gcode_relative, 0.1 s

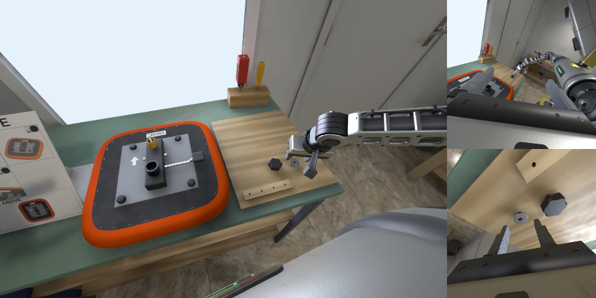R 347 -384 58, 30 -16 -94, 47 88 0, 51. L 277 279 416, 21 -98 -7, -96 -22 17, 110. Base. Head -21 50. Camera 112 -28 517, 60 -23 -77, -36 -93 0

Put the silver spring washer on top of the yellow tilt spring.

T1 G91 G1 X0.2 Y0.4 Z-5.2
